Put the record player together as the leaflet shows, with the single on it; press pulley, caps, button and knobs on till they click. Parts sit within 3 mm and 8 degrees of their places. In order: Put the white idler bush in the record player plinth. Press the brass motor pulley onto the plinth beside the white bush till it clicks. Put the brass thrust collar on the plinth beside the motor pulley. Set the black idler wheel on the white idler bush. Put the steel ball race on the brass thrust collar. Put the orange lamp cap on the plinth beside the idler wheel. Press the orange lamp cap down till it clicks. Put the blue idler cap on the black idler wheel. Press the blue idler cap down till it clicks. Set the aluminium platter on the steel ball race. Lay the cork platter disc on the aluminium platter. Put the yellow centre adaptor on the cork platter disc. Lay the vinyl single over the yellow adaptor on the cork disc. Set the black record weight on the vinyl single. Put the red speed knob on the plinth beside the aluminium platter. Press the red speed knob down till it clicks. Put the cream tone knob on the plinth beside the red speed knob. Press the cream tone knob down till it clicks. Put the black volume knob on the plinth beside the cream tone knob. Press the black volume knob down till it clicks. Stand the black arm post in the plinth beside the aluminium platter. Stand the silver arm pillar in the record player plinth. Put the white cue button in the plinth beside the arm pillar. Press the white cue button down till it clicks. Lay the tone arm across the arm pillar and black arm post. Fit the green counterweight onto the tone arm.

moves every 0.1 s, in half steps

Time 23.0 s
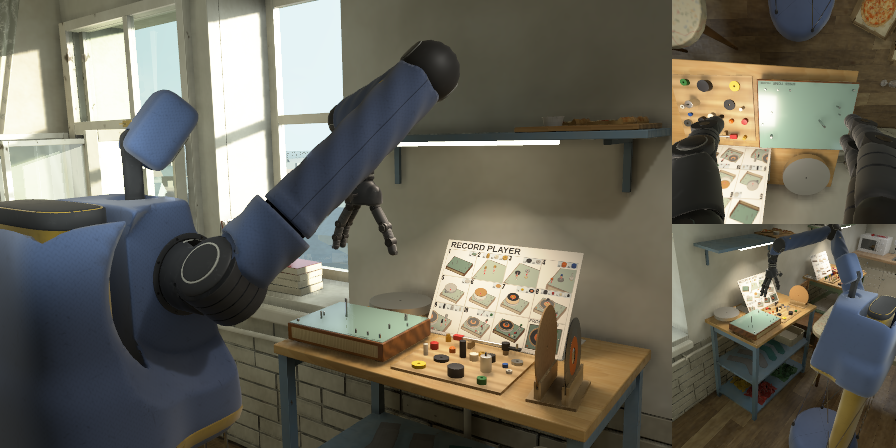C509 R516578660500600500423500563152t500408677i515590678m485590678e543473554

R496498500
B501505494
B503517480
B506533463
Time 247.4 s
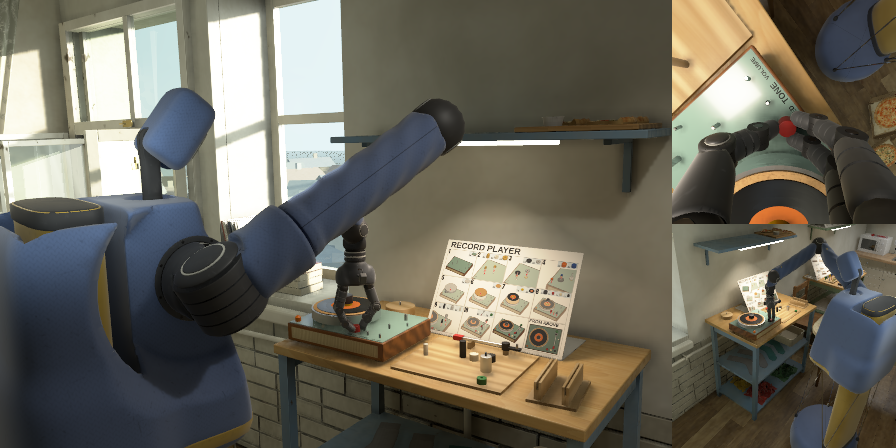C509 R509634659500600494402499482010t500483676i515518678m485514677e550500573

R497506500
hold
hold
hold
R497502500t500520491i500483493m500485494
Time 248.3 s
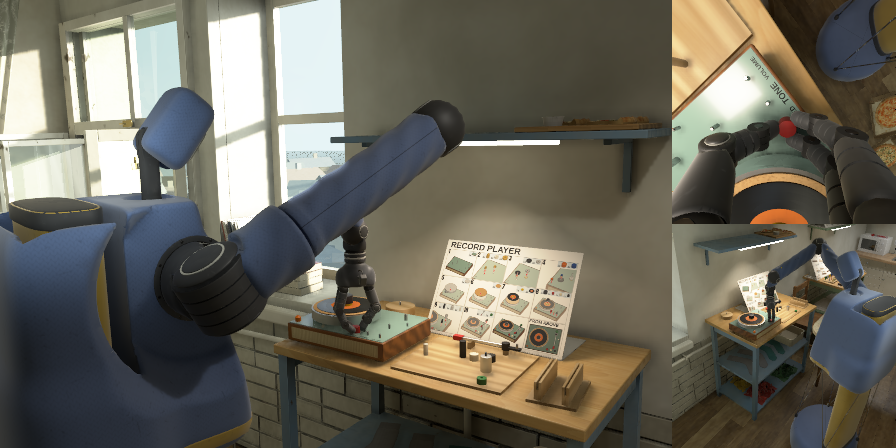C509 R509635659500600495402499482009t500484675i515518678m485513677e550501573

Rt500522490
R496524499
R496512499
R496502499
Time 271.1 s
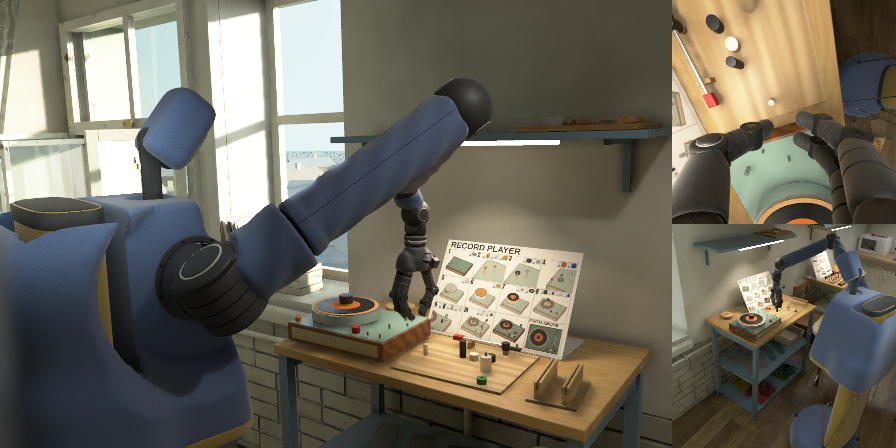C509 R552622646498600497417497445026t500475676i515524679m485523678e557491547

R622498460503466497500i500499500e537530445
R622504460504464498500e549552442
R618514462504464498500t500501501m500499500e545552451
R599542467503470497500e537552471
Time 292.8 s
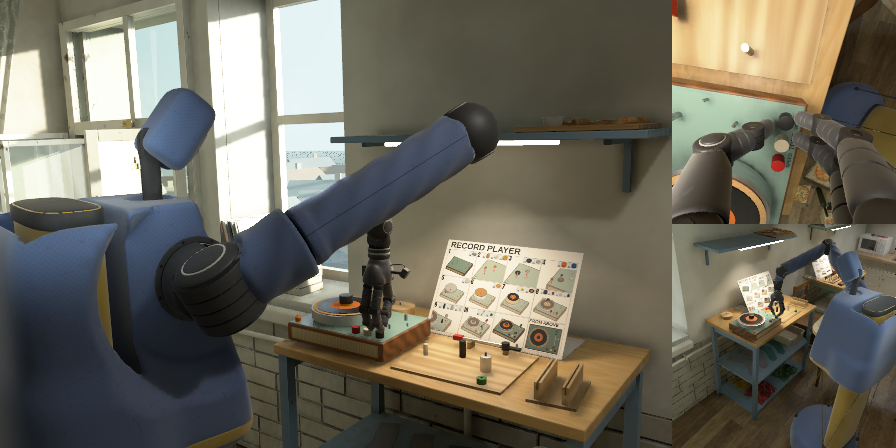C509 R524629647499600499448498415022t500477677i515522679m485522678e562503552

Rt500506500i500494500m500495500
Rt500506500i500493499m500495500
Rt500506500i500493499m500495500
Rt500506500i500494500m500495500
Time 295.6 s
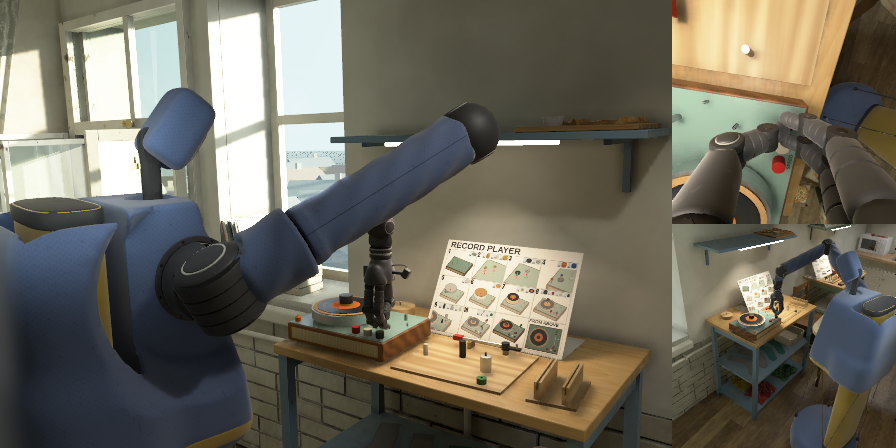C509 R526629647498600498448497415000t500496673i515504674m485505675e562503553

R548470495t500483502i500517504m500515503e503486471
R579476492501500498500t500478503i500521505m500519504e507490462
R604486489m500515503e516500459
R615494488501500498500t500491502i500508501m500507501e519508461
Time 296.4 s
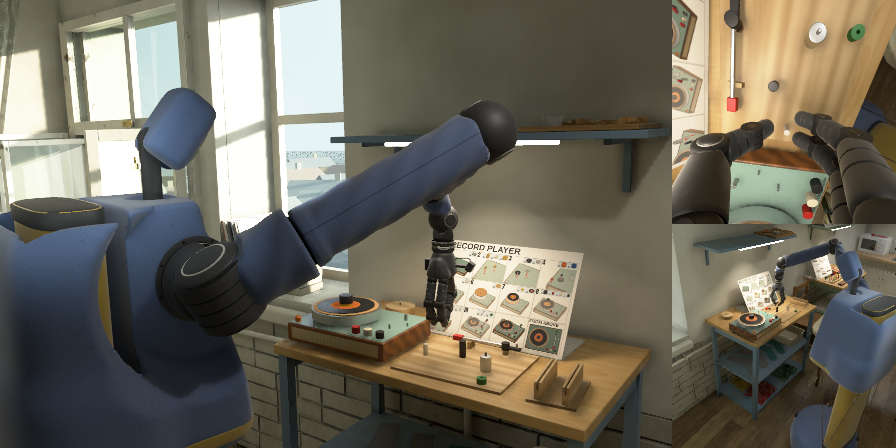C509 R569625643499600500448499415025t500476676i515523679m485522678e567503539

R584518491
R553528494m500499500
R524526499
R506512499t500501501
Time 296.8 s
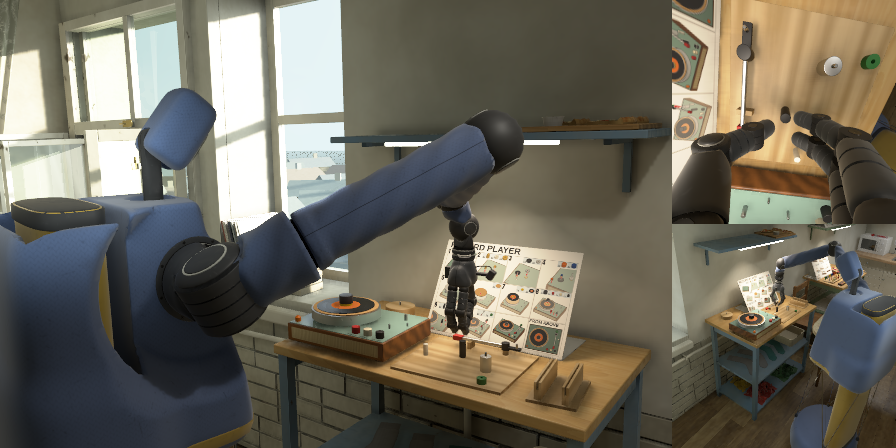C509 R580631642499600500448499415023t500476676i515522679m485521678e569507538

Rt500502501i500499500m500499500
hold
Rt500501500
hold
R497500500
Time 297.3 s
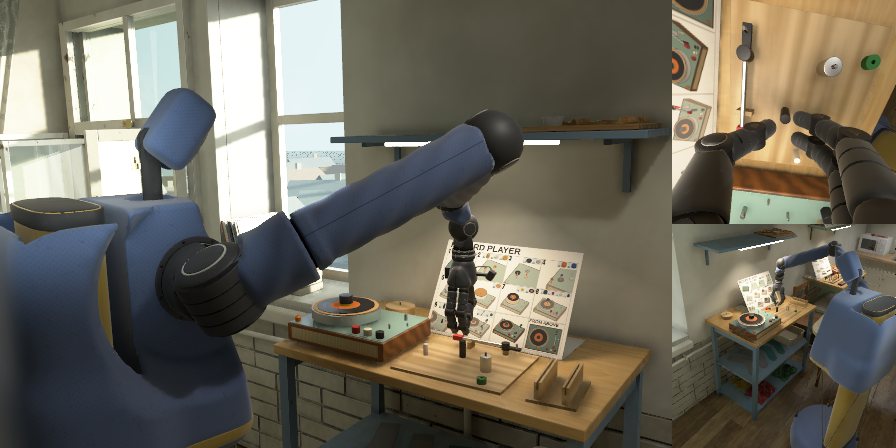C509 R580631641500600500448500415020t500478677i515521679m485521678e569507538

R496512502
R494528501
R496540499
R497544500
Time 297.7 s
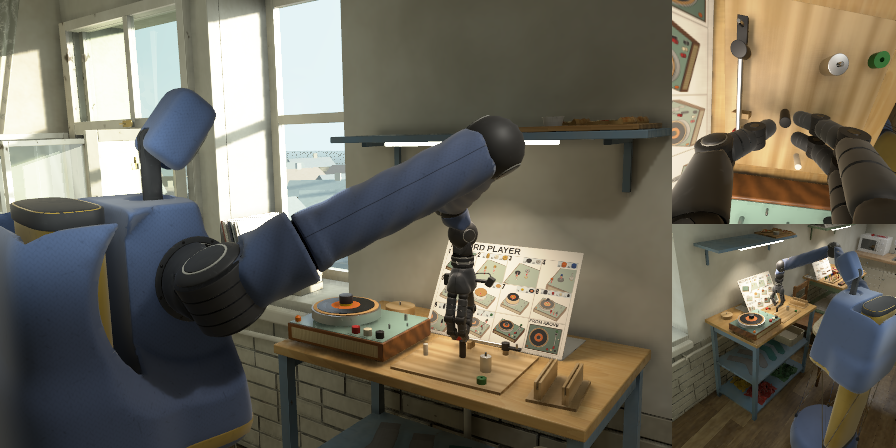C509 R579635641500600500448500415020t500478677i515521679m485521678e570510539

R497536500e507522511
R497526500
R497510500
hold
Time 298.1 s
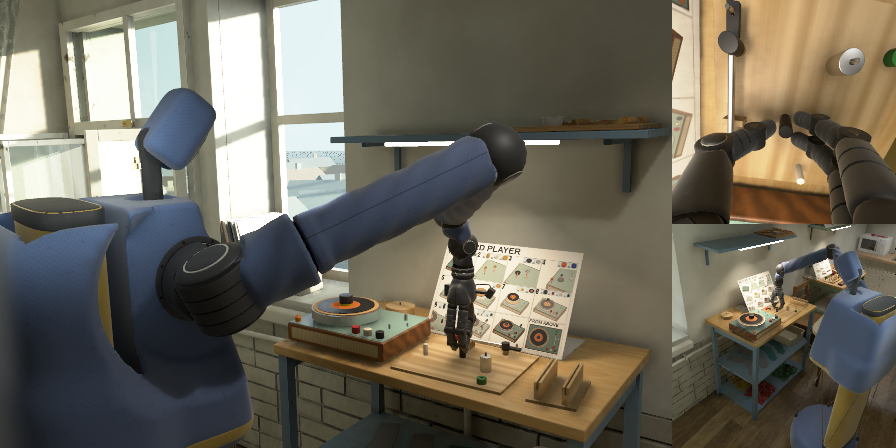C509 R579643641500600500448500415020t500478677i515521679m485521678e571513540

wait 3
R497496500
hold
R496496499
hold
R497496500
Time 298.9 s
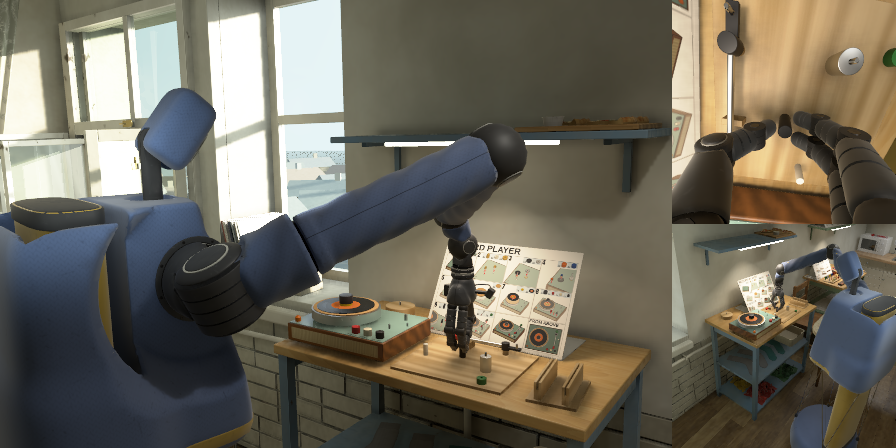C509 R579642641500600500448500415020t500478677i515521679m485521678e571513540

hold
Rt500506500i500494500m500494500
hold
Rt500506500i500494500m500494500
Rt500506500i500494500m500494500
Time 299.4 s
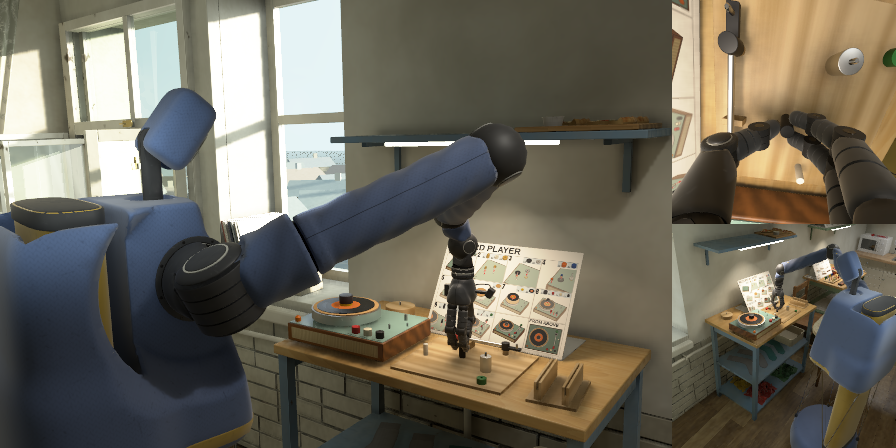C509 R579642641500600500448500415010t500484677i515516679m485515678e571513540

Rt500501500i500498500m500494500
Ri500499499m500494499
Rt500503499i500496499m500498499
Rt500507497i500494498m500498498
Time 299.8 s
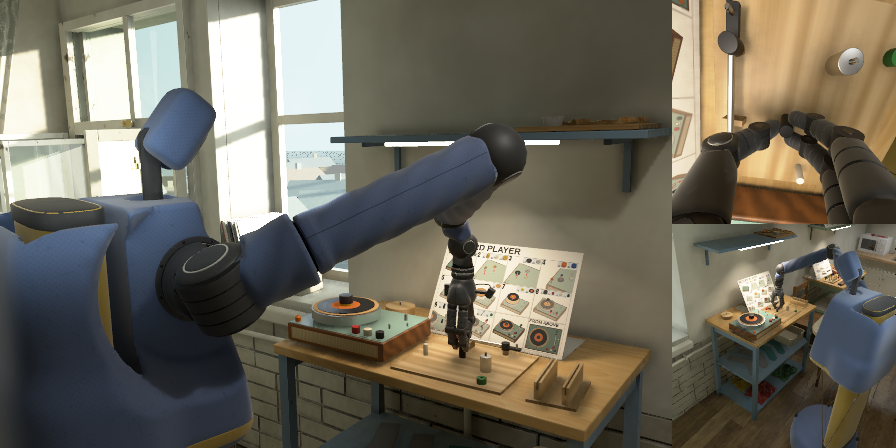C509 R579642641500600500448500415007t500484678i515515679m485511679e571513540

Rt500509497i500494498
Rm500497499
R497484500t500507498i500494498
R497460500t500506498m500496499
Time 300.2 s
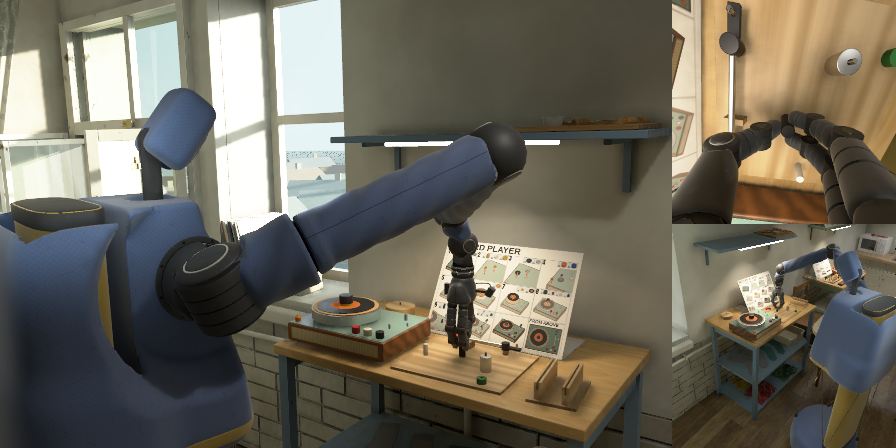C509 R579641641500600500448500415005t500486677i515515679m485512678e571513539

R490432502
R478408508
R454408522e473450511
R427426536498500499500
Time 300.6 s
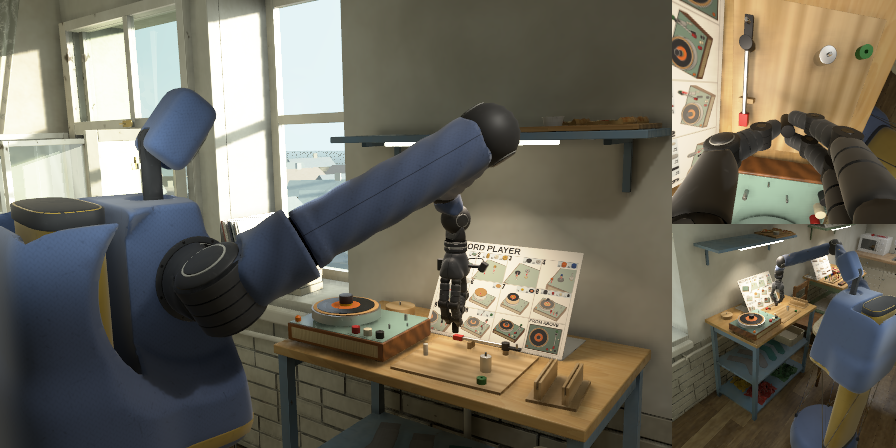C509 R573623644500600500448500415005t500486677i515515679m485512678e567504538

R404454549t500507497i500492497m500496498
R393478555m500495498
R389494554t500508497
R388498553e477500564
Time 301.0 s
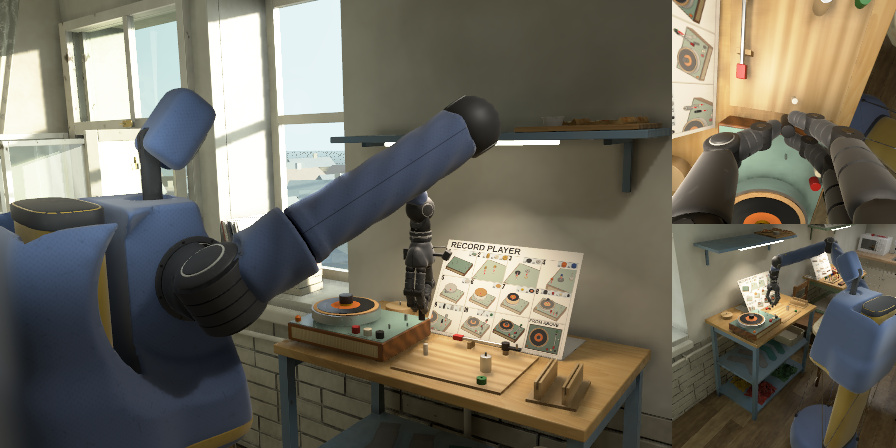C509 R551620655501600500448500415004t500486677i515515679m485511678e562500549

R390500550e474500564
R396502549e475506562
R416512540e483514553
R442520528e491518539
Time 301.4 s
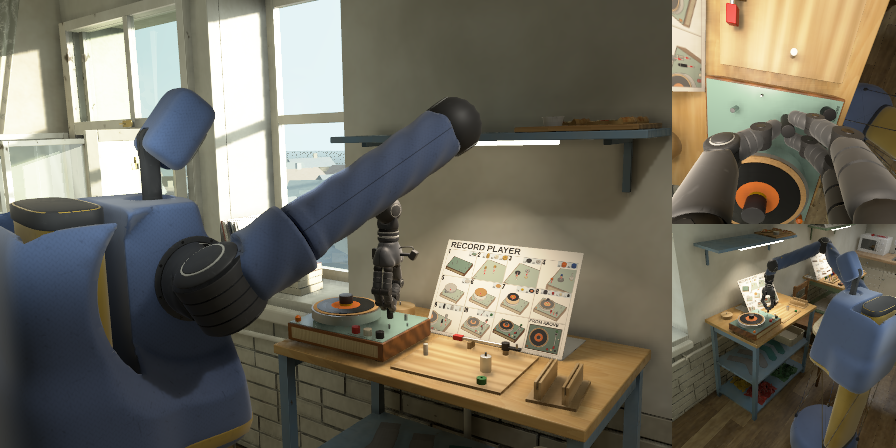C509 R532621664501600499448500415004t500486677i515515679m485511678e556500562

R467518515
R485508506
hold
hold
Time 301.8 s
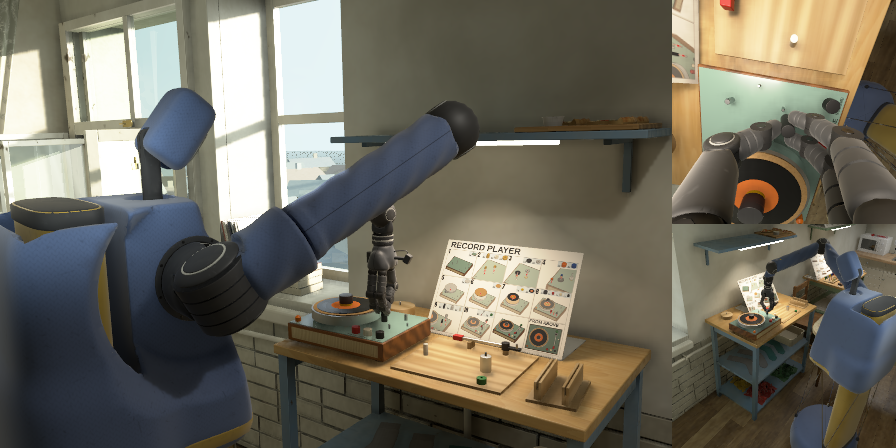C509 R529624666500600500448500415004t500486677i515515679m485511678e555501565

hold
R500500500
R504500501
R508500499497500500500
R510500500
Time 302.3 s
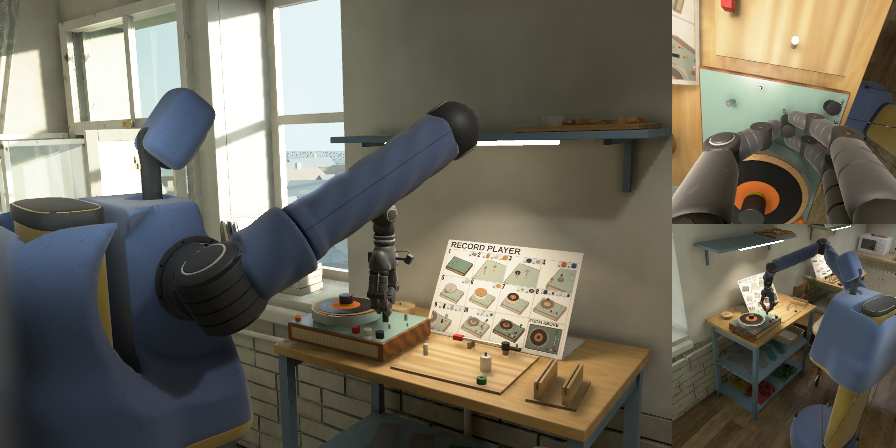C509 R530624666500600499448499415004t500486677i515515679m485511678e556502565

R510500500496500502500
R508500499
R504502498497500500500
R500502500498500499500
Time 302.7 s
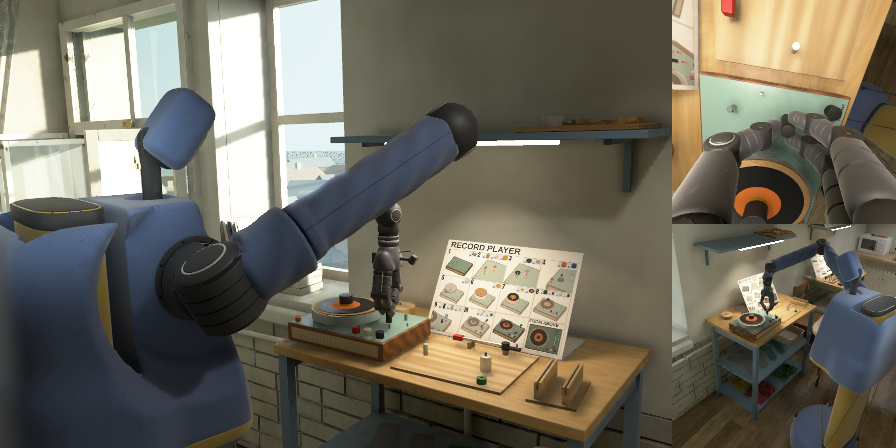C509 R532625665499600497448497415004t500486677i515515679m485511678e556502566

R497504500
R497506500
R497508500
R497508500
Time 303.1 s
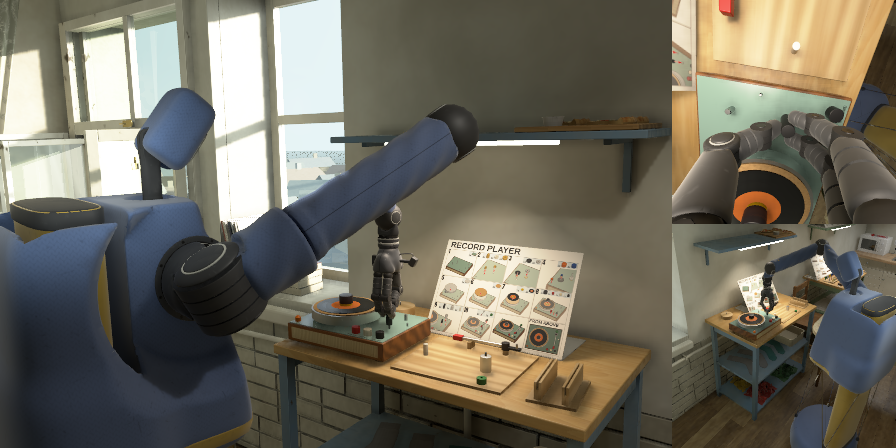C509 R533626665499600497448497415004t500486677i515515679m485511678e556503567

R497508500
R497508500
R497508500
R497508500
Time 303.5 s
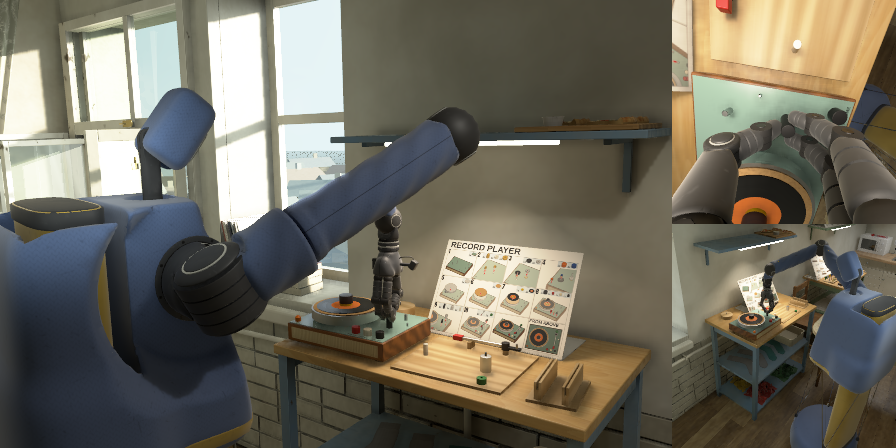C509 R533629665499600497448497415004t500486677i515515679m485511678e556505567

R497506500
hold
hold
R497498500
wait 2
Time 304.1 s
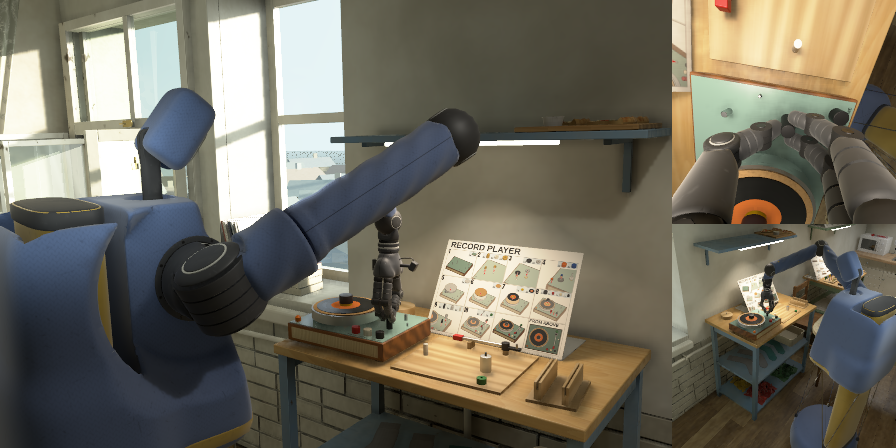C509 R533629665499600497448497415004t500486677i515514679m485511678e556505567

hold
hold
R497498500
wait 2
Rt500506498i500493498m500497499
Rt500502499i500498499m500499499
Rt500499500i500501500m500501500
Rt500498500i500502500m500502500
Rt500497500i500503500m500504500
Rt500496500i500504500m500505500
Rt500495499i500505499m500507500
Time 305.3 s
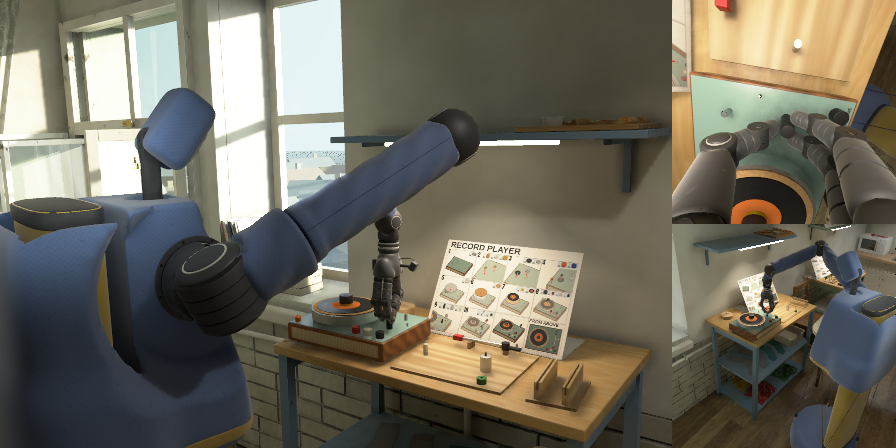C509 R533629665499600497448497415013t500482677i515519679m485516678e556505567

Ri500502499m500505500
Rm500503500
Ri500499500
R497492500
R497472500
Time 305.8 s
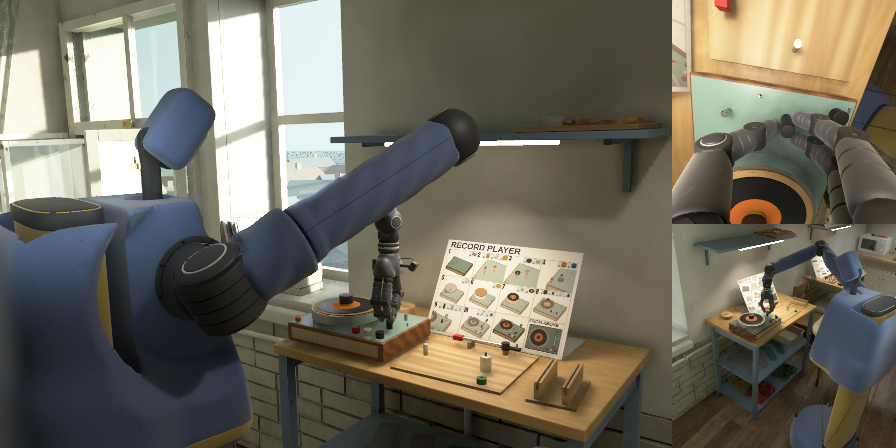C509 R533629665499600497448497415018t500479676i515520678m485519678e556505567

R501450496
R527446473
R556456447
R580476426e531488417
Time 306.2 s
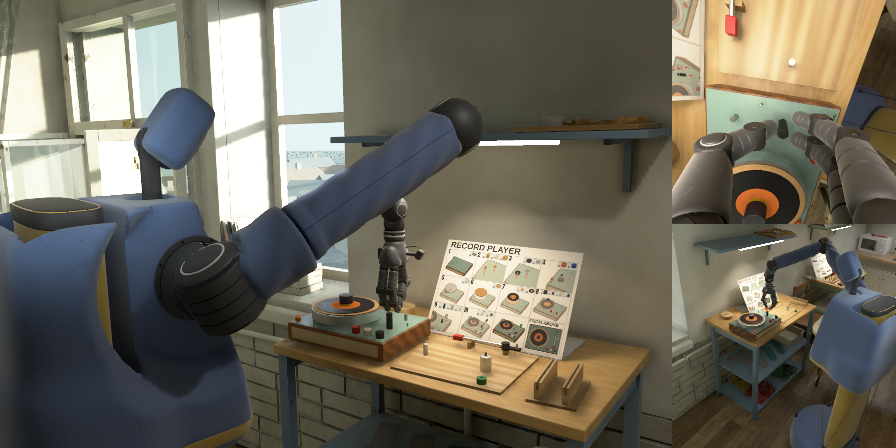C509 R537620662500600497448497415018t500479676i515519678m485519678e558500559

R591490416503500500500e534496410
R593498413e535502405
R593498413e531504407
R595496415501500498500e528506412
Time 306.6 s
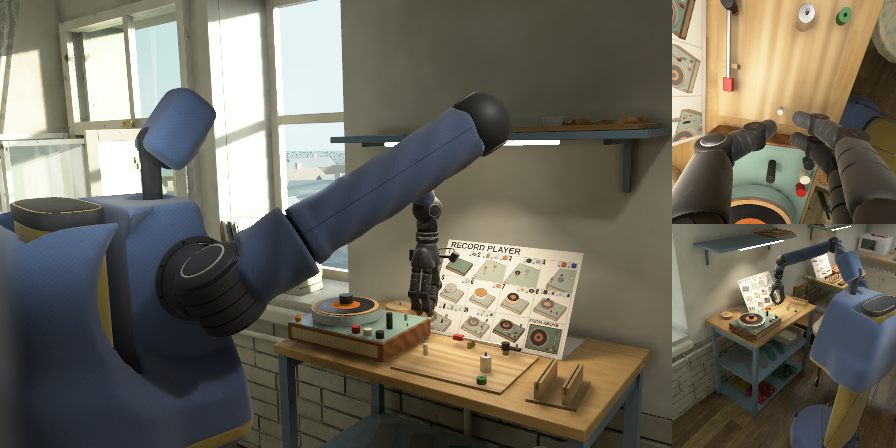C509 R559619642499600499448498415018t500479676i515519678m485519678e565499538

R594498416e524508414
R593498413e520510415
R592500415e519514420
R580514426501500498500e517520434
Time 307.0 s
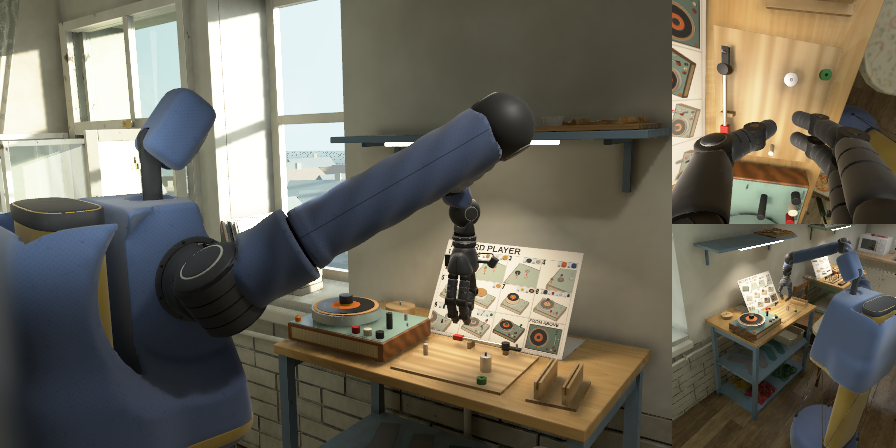C509 R580619624499600500448499415018t500479676i515519678m485519678e569500519

R562534442
R534548468
R510548490
R496530502
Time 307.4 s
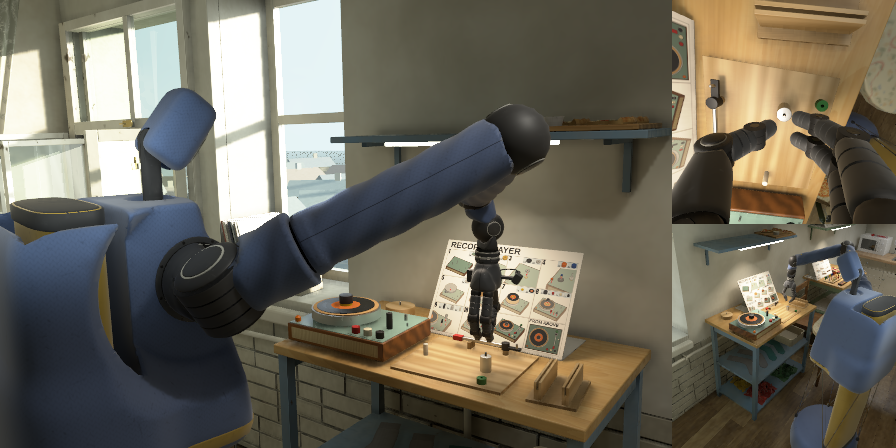C509 R589628616499600500448500415018t500479676i515519678m485519678e573506513

hold
hold
hold
R497508500t500495500i500505500m500505500
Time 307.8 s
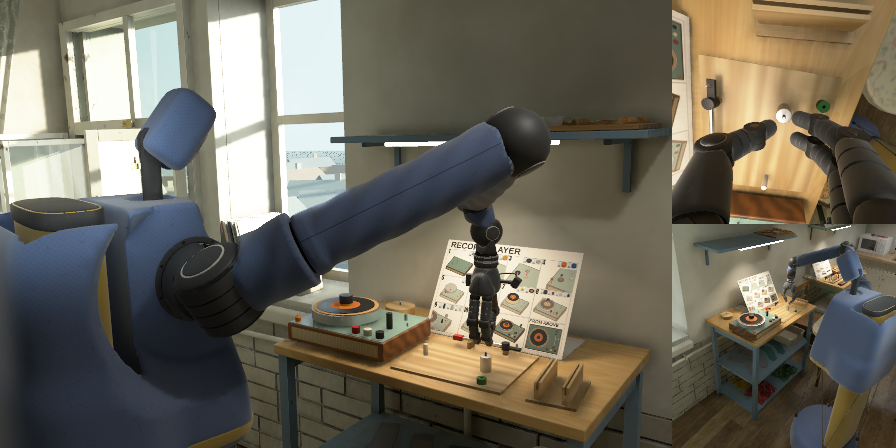C509 R588629616500600500448500415018t500479676i515519678m485519678e573507513

R499518502t500494500i500507500m500507500
R497522500i500506500m500506500
R497522500
R496534499
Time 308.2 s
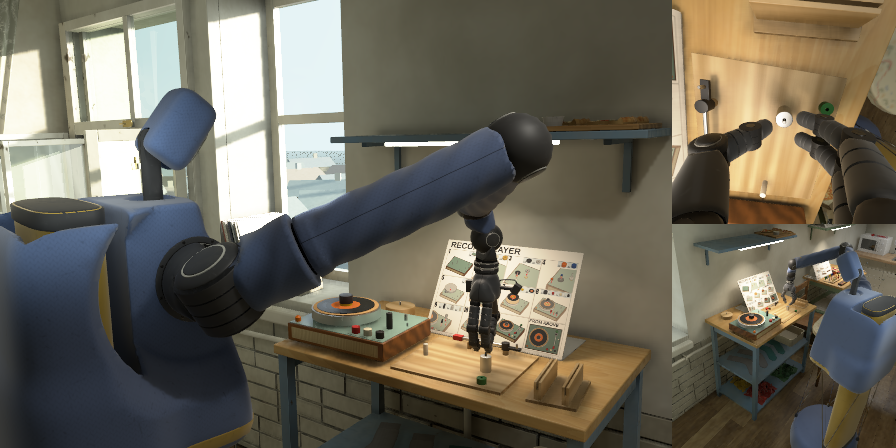C509 R589634616500600500448500415030t500473676i515526678m485526678e574509514

R497544500e518542507
R497542500e522554502
R497532500e517544498
R497516500e508524499
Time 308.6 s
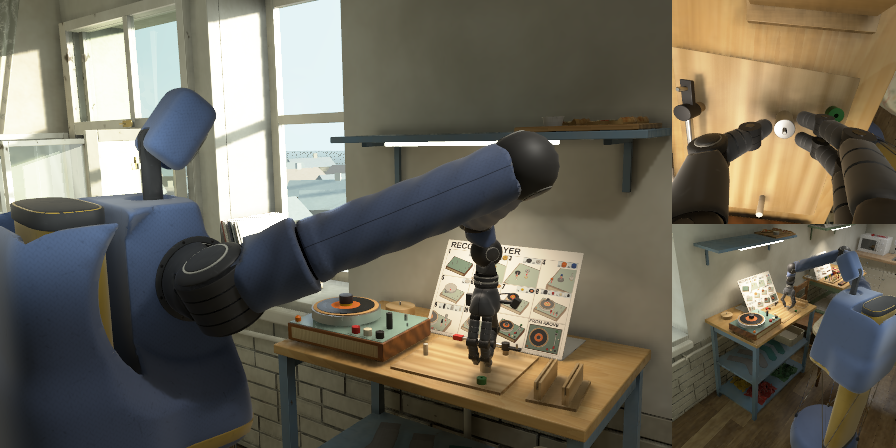C509 R589643616500600500448500415030t500473676i515526678m485526678e577518514

R497502500
hold
hold
Rt500503500i500495500m500496500
